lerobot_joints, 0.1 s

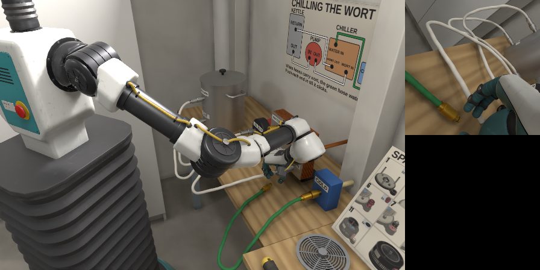R joints 9 55 66 96 -77 -103, 385 -517 72, 21 0 -98, 31 95 7, 27, tips 15 26 124, 24 67 126, 6 68 125, -10 40 66, -21 39 59. Torso joints 405. Base. Camera -411 -723 726, 73 45 -51, 50 -87 -5
{"j1.pos": 9.0, "j2.pos": 54.5, "j3.pos": 65.6, "j4.pos": 96.1, "j5.pos": -77.4, "j6.pos": -102.5, "grip.pos": 28, "thumb_x.pos": 15.2, "thumb_y.pos": 25.7, "thumb_z.pos": 124.4, "index_x.pos": 24.1, "index_y.pos": 67.5, "index_z.pos": 125.7, "middle_x.pos": 6.2, "middle_y.pos": 67.6, "middle_z.pos": 125.3, "ring_x.pos": -10.0, "ring_y.pos": 40.0, "ring_z.pos": 66.4, "little_x.pos": -21.0, "little_y.pos": 39.1, "little_z.pos": 59.4, "t1.pos": 405.0, "forward.pos": 0.0, "left.pos": 0.0, "turn_left.pos": 0.0}

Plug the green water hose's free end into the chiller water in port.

{"j1.pos": 8.6, "j2.pos": 53.8, "j3.pos": 65.6, "j4.pos": 95.8, "j5.pos": -76.9, "j6.pos": -102.8, "grip.pos": 28, "thumb_x.pos": 14.7, "thumb_y.pos": 25.5, "thumb_z.pos": 125.1, "index_x.pos": 24.1, "index_y.pos": 67.4, "index_z.pos": 125.7, "middle_x.pos": 6.2, "middle_y.pos": 67.5, "middle_z.pos": 125.6, "ring_x.pos": -10.0, "ring_y.pos": 40.0, "ring_z.pos": 66.4, "little_x.pos": -21.6, "little_y.pos": 39.0, "little_z.pos": 59.2, "t1.pos": 405.0, "forward.pos": -0.1, "left.pos": 0.1, "turn_left.pos": 0.0}
